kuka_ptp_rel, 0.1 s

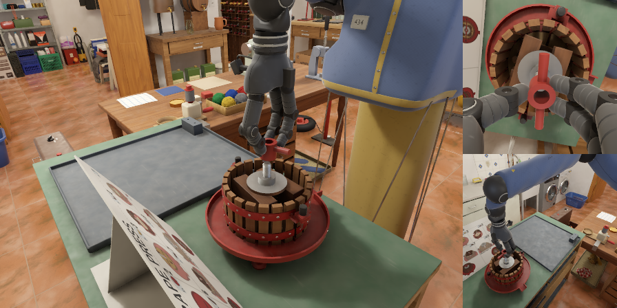R joints 116 4 -111 92 -70 25 -12, 737 157 237, 0 -1 -100, -98 -19 0, 22, tips 0 -24 176, 15 21 178, -15 21 178. Torso joints 727. Base. Camera 1109 562 520, -50 -71 -49, -81 59 -4

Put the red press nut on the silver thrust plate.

PTP_REL {A1 -0.34, A2 0.01, A3 -0.17, A4 0.00, A5 0.17, A6 -0.33, A7 -0.01}
GRIP(7.4)
